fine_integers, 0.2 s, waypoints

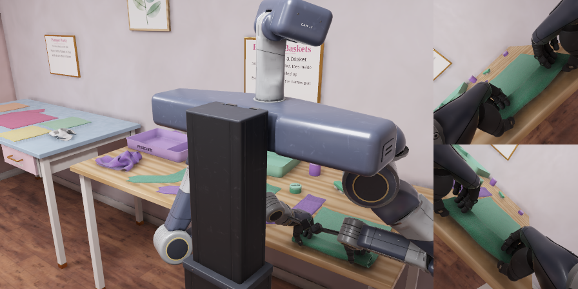R 374 -89 33, 26 5 -97, 94 23 26, 22, tips 15 29 124, 21 65 125, 4 66 125, -12 67 122, -28 69 109. L 364 71 33, 25 -2 -97, -96 11 -25, 25, tips 15 -27 124, 21 -67 126, 4 -67 125, -12 -67 122, -28 -70 110. Base. Camera -668 -458 751, 71 62 -32, 65 -76 -2
37388,-8937,3254,18263,23232,2953,2182,1484,2887,12393,2096,6545,12516,381,6592,12542,-1232,6741,12151,-2766,6932,10893,36442,7113,3272,-19626,22015,-2735,2455,1521,-2742,12432,2123,-6668,12559,374,-6725,12506,-1236,-6736,12200,-2793,-6973,10961,0,0,0

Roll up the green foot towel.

37504,-8983,2300,18202,23149,2997,2437,1467,2693,12447,2094,6671,12528,383,6643,12567,-1235,6735,12154,-2760,6917,10891,36521,7160,2327,-19611,21920,-2882,2477,1532,-2696,12440,2132,-6719,12486,372,-6680,12429,-1239,-6731,12204,-2786,-6959,10960,4,-15,-1
